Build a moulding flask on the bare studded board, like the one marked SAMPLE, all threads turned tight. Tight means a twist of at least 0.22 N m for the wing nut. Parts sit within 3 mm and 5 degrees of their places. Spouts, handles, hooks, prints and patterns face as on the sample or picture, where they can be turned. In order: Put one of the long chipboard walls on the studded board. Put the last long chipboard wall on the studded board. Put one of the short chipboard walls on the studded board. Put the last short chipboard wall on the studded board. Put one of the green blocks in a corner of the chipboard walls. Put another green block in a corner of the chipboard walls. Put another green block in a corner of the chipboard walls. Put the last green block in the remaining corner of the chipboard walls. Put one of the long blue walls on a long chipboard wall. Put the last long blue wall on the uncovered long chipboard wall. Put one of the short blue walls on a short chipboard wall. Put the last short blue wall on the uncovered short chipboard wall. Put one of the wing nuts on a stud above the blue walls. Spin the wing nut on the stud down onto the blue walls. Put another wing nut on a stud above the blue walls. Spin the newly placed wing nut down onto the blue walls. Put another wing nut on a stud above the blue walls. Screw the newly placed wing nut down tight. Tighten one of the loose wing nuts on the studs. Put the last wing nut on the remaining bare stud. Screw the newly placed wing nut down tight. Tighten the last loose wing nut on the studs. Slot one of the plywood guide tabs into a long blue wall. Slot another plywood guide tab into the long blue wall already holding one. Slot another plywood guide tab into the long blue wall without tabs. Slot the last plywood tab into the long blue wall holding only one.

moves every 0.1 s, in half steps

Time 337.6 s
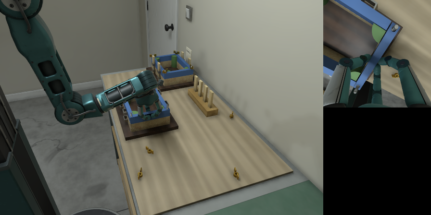C534 R486653454510598516532512406020t500474653i513507649m487507649e425609405

Rt500496499i514508504
Ri506503502m494504502
Rm499501500
R501500501t500500501
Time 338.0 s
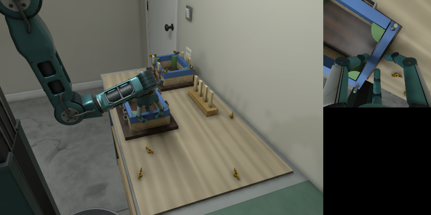C534 R486653453510598516532512406043t500470652i526515653m474515653e425609405

hold
Rt500501500
hold
hold
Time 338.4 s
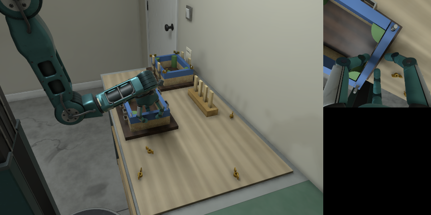C534 R486653453510598516532512406042t500471652i526515653m475515652e425609405

R500484500
R500468500t500502500i497498499m502499500
R500462500500506503500t500508500i492495499m507496500
R500468497502514504500t500506500i495497499m505497500
